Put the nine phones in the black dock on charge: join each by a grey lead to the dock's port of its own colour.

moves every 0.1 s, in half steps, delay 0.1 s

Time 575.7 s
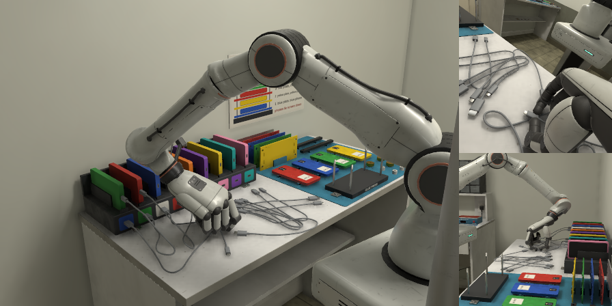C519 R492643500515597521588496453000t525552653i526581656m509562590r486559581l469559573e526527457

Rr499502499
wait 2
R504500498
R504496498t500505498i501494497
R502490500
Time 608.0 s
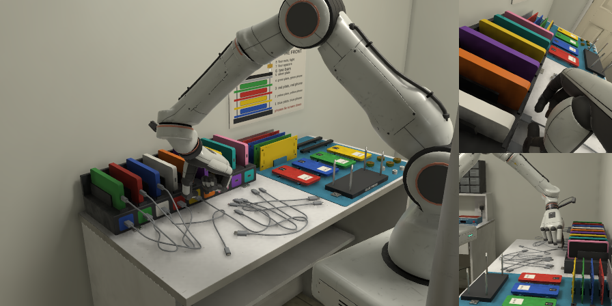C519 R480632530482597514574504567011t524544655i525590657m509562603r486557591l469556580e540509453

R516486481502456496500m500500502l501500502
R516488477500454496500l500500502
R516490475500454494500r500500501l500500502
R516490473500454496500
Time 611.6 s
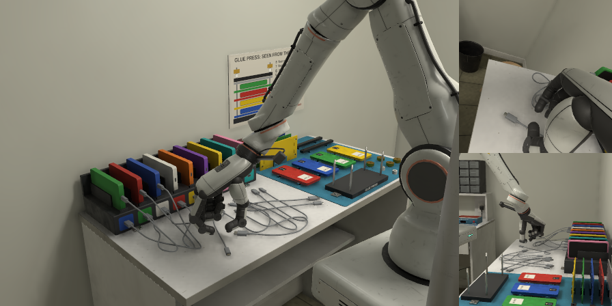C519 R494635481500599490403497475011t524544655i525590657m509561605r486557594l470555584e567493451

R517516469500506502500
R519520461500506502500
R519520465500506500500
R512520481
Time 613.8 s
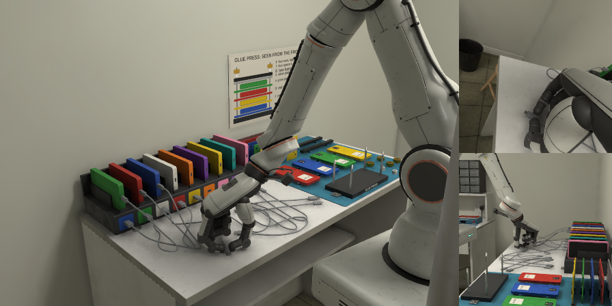C519 R498644474499599490402497479000t525552653i526581655m509561593r486558583l470558575e566494452

R500502498i500496499m500502498r499502498
Rt500504499m500502498r500502498
R502504498i501496499
Rr500502499
hold
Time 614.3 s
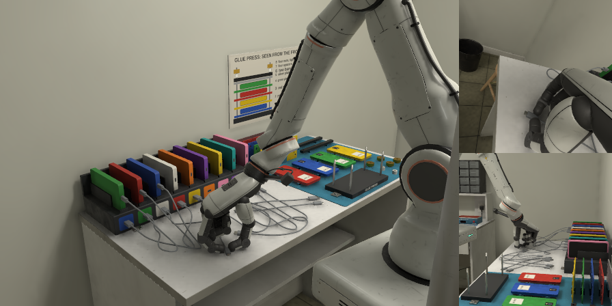C519 R498644474499599490402497479000t525552653i526580655m509564589r486560580l469559572e566494452

hold
R502502498t501507498i501493497m500500501r500500501l500500501
R502498498t502515493i502486492m500499503r500499502l501499502
R502492498t504525487i505477486
R502486500t504526485i505475484m500501500r499500500l501500500
R505472506502506502500t504527485i506474484m500501498r499501498l500501499
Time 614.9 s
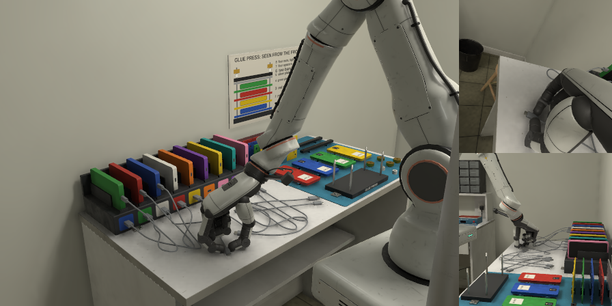C519 R498643473499599490402497479000t525553654i526581656m509563592r486560581l469558574e566493451

R511464515506512504500
R524470530510518505500t504528484
R535482543512522503500i506474483
R538496549514524501500
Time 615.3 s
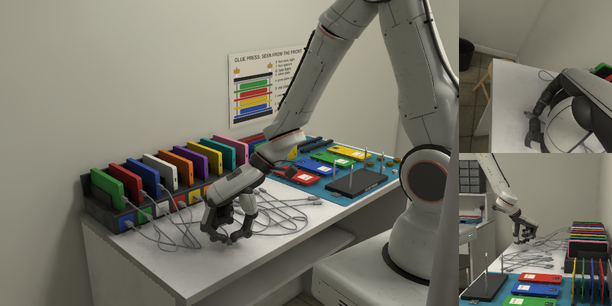C519 R500637477496600494401495487000t525553654i526580656m509564590r485561580l469559573e572490446

R534508547512522499500
R526518532510518499500
R513520517508512499500
R506514504504506498500
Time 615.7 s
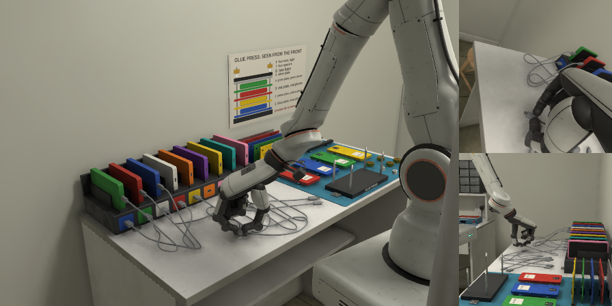C519 R507638487495600502400495503000t525553655i526580657m509564590r485561580l469559573e575488445

hold
hold
hold
R500502500
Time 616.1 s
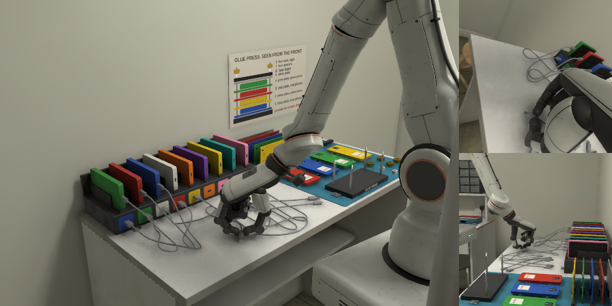C519 R507640488495600504400495505000t525553655i526580657m509564590r485561580l469559573e575489446

R502508500
R502512500
R502510500
R500506500
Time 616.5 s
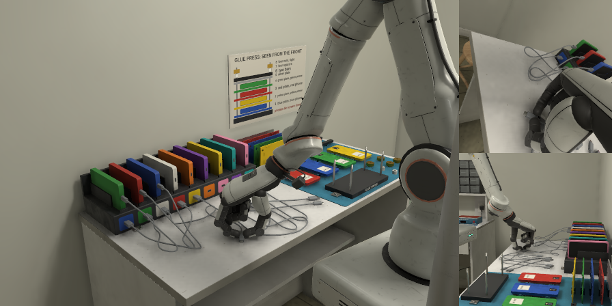C519 R507642488496600504400495505000t525553655i526580657m509564590r485561580l469559573e574490447

hold
hold
Rt503521488i504480487
R502502500498500500500t501508496i501493496
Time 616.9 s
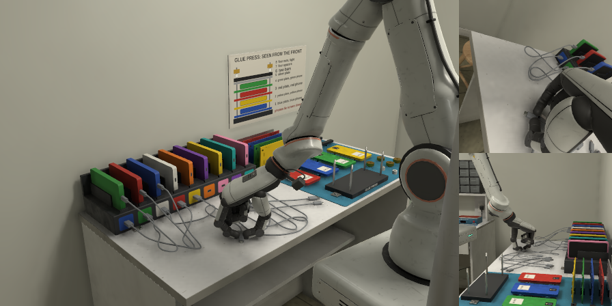C519 R507642488495600504400495505000t524553655i526580657m509564590r485561580l469559573e573490448

R502502500496500500500t500499500i499500500
R502500500494500500500t500498500i499501500
R502502500490500501500t500497500i500502500
R502502500488500501500t500497500i500503500
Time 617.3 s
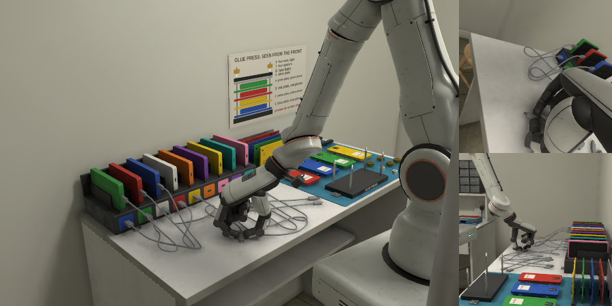C519 R507642488496600501400496505000t524551654i526581657m509564590r485561580l469559573e573490449

R502502502488500501500
R502500502490500499500
R502502500494500500500m500499502r500499502l500499502
Rm500499505r500498503l501498503
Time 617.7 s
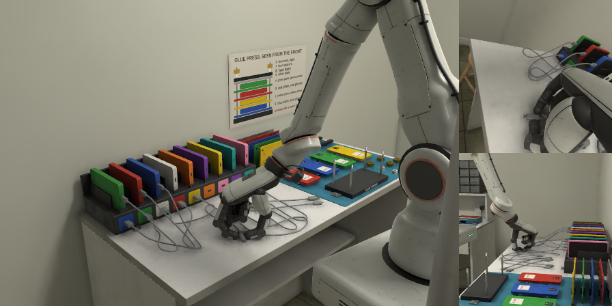C519 R507643488496600493400496505004t524549654i526584657m509564590r485561580l469559573e572492452

Rm500499504r501499502l500499502
Rr501500502l500500502
Rr500500501l500500501
R502500500500496500500l501500501
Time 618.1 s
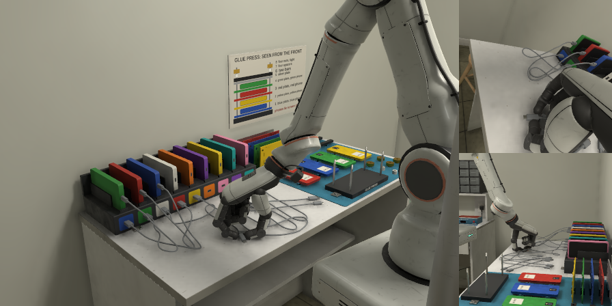C519 R507643488495600492400496506003t524549654i526584657m509562594r486560583l468558576e572492453

R500500500500484500500l501500500
R500500500500470502500t500500501
R500500500498464502500
R500500500498466500500
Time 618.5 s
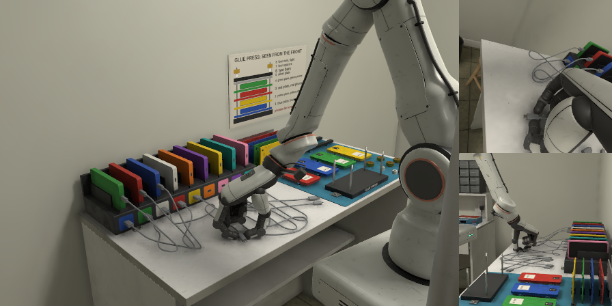C519 R507643488496600492401495490003t525549654i526584657m509562594r486559584l469558576e571493455

R500500500500480500500t500500501
R500500500500492500500
hold
hold
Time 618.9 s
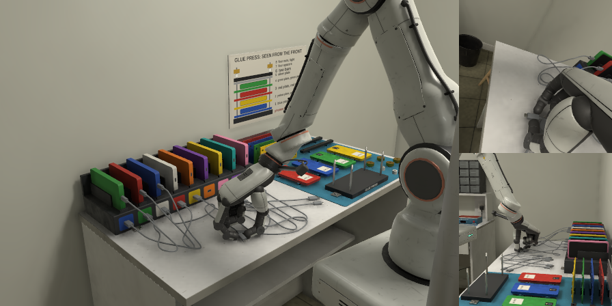C519 R507643488498600491403496477002t525550655i526584657m509562594r486559584l469558576e570495458

hold
R498500502496486498500t499499500
R498500504494472498500
R498502504494478498500
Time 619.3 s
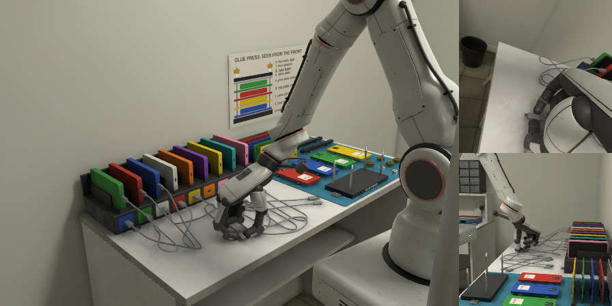C519 R507643488499599490405496470003t525549655i526584657m509562594r486559584l469558576e569496459

hold
Rt499499501
hold
Rt499502501i500497500m500499512r500498510l501498509
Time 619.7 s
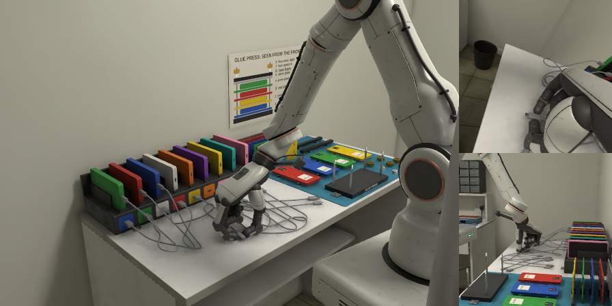C519 R507643488501599488407496464003t524549654i526584657m509562594r486559584l469558576e567498462

R500500498500494500500t500504500i500495500
R500498498500490500500i500495500
R500500500500488500500t500501500i500499499
R500500500500490500500t501503499i501496498m500501498r500500499l500500498
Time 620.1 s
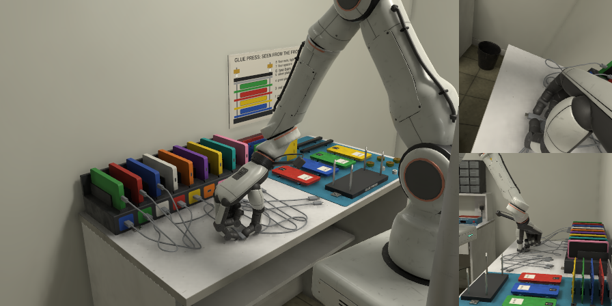C519 R507643488502599488409497460000t524551655i526581657m509561605r486557594l470556585e567498462

Rt500506498i501494497m500499495r500500496l501500496
Ri501493497m500499495r500500496l501501496
Rm500500495r500500496l501501496
Rm500500495r500500496l501501496
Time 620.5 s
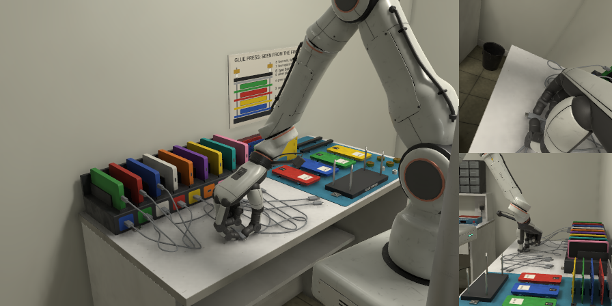C519 R506643488502599488410497456000t524552654i526580656m509561601r486557590l470556581e566499463

R502500498t501506497m500500496r500501496
R504498496m500500496r500501496l500501497
R504496494m500500496r500501496l500501497
R507496489500494500500m500500496r499501496l500501497
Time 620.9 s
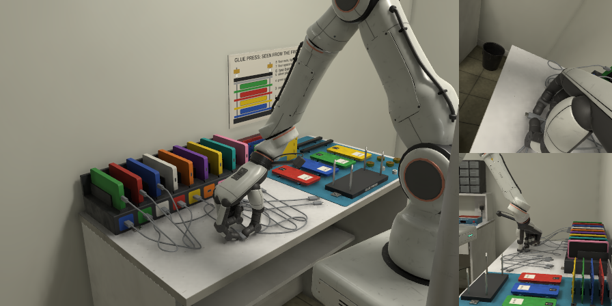C519 R507643488502599488410497456000t525552654i526580656m509561595r486558585l470558576e566499463

R509498485500488500500t500505498i501495498m500501496r499501496l500501497
R509498487t500503499i501497499r499502498
R507498491t500502499m500502500r500502500l501500500
R504500496m500501503r500501502l501499502
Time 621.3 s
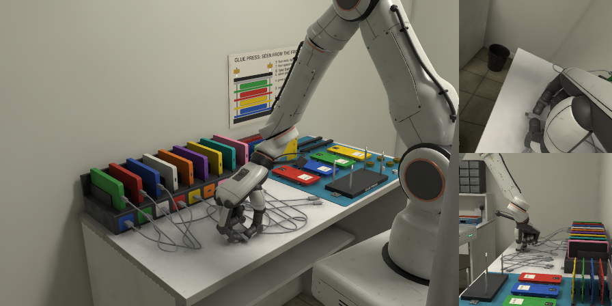C519 R508643485503599488412497452000t525552654i526581657m509562590r486560581l469559573e566498462

R500500502r500500502
R498500506m500500503r500499502l500499502
hold
R502500500
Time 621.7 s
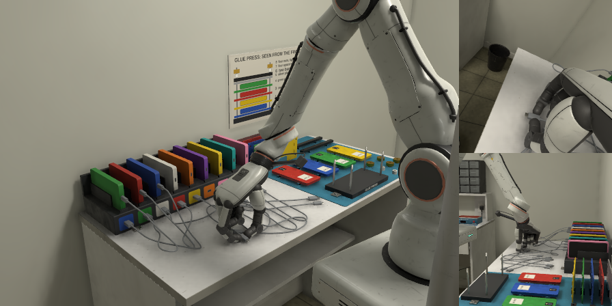C519 R508643486503599488412497452000t524551654i526581657m509563594r486559583l469558576e566499462

hold
hold
Ri500498499
Rt500501500i500499500
Rt500499500i500501500
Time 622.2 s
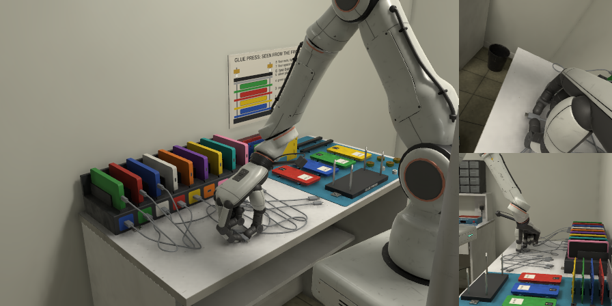C519 R508643486503599488412497452000t524551654i526581657m509563594r486559584l469557576e566499462

Rt500498500i500501500
Rt500498500i500502500
Rt500497500i500502500
Ri500502500
hold
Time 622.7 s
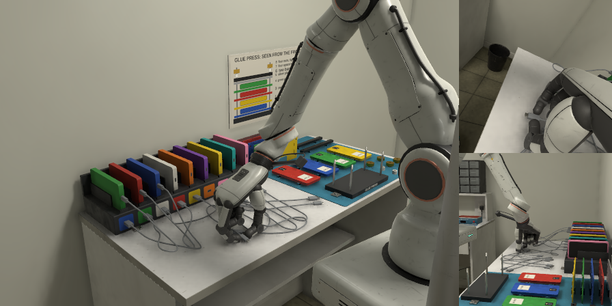C519 R508643486503599488412497452003t524549654i526583657m509563594r486559584l469557576e566499462

Rt500498500
hold
R500498500t500499500
R500498500498496500500
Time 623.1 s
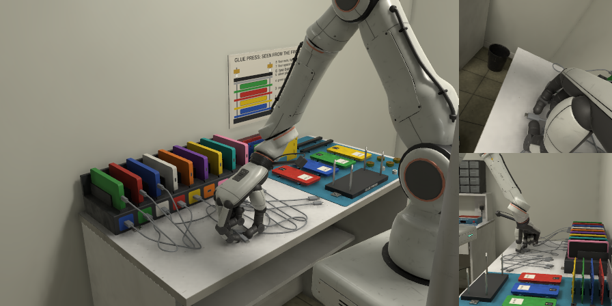C519 R508643486503599488412497452006t524547654i526584657m509563594r486559584l469557576e566499462

R500498502496492498500t500501500i499501499m500499503r500499502l500499502
R498498504496490496500t500502500m500499506r500499506
R500500502496492496500m499499508r500499507l500500502
R500500500498496498500m499500503r500499506l501500502
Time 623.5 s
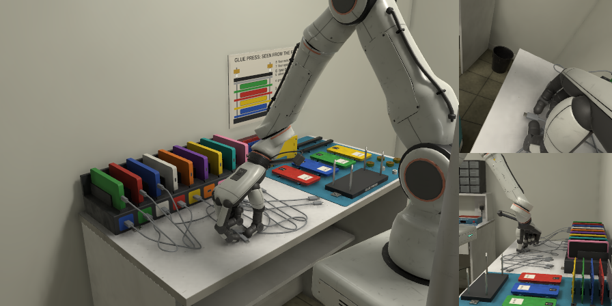C519 R508643487505599486415497448005t524547654i525585656m509562598r486558586l469556578e565500464

Rm500500503r500500503l501500502
R502498500m500500503r500500502l501500502
Rl500500502
Rt500502500i500498500m500501503r500500502l501499505
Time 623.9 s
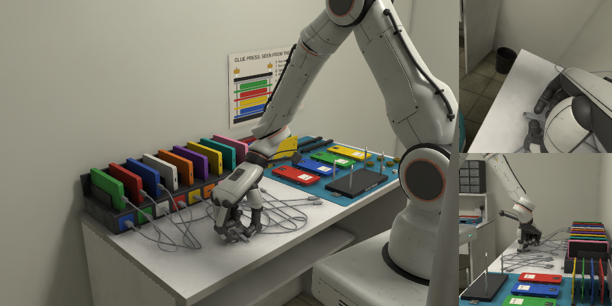C519 R507643487507599485416498446004t524548654i525586656m509561603r486558592l469556580e564501465

R502498498502500502500t500504500i501495500
hold
R502500498502500502500t500503500i501495500
Rt500499500i500499499r500500499
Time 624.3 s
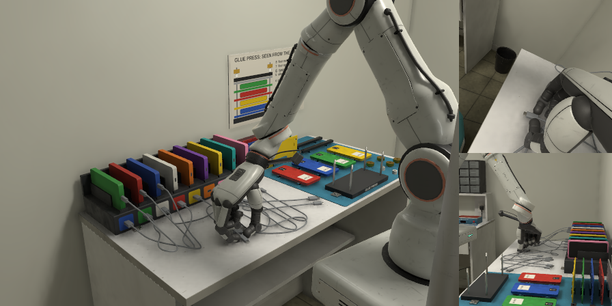C519 R507643487506599486416497446000t524551654i526582657m509562606r486558594l470555585e564501464

R502502498t500502499i500497498m500500498r500500497l500500498
Rt501505498i501495497m500499495r500500496l501500496
Ri501494497r500500496
Ri501495498m500500495r500500496l501501496
